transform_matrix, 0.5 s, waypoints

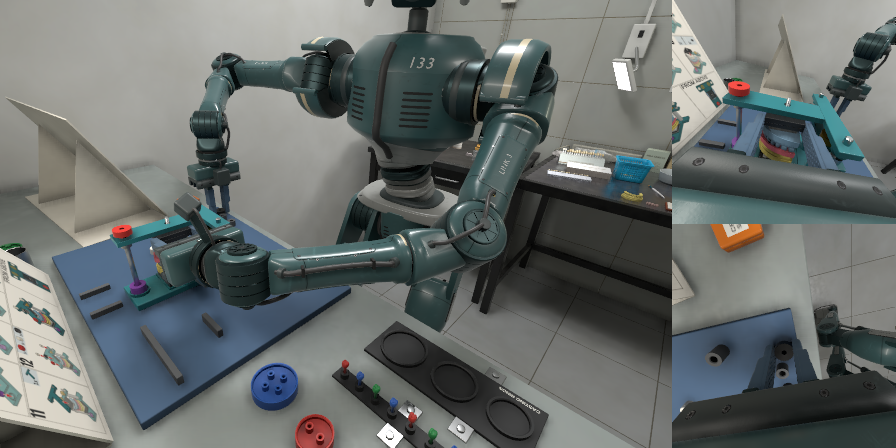R 301 -353 879, 0 0 -100, -99 13 0, 24. L 523 -145 966, -13 -98 -17, -99 13 -1, 51. Base. Camera 759 342 1249, -72 -52 -46, -60 80 3
right matrix: -0.126 -0.992 0.000 0.301 -0.992 0.126 -0.003 -0.353 0.003 -0.001 -1.000 0.879; gripper: 0.024
left matrix: -0.029 -0.991 -0.130 0.523 -0.173 0.133 -0.976 -0.145 0.985 -0.006 -0.175 0.966; gripper: 0.051
base: 0.000 0.000 0.000

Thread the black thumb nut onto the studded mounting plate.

right matrix: -0.048 -0.999 0.002 0.309 -0.999 0.048 -0.003 -0.346 0.003 -0.002 -1.000 0.923; gripper: 0.001
left matrix: -0.028 -0.991 -0.131 0.522 -0.173 0.134 -0.976 -0.145 0.985 -0.005 -0.175 0.965; gripper: 0.042
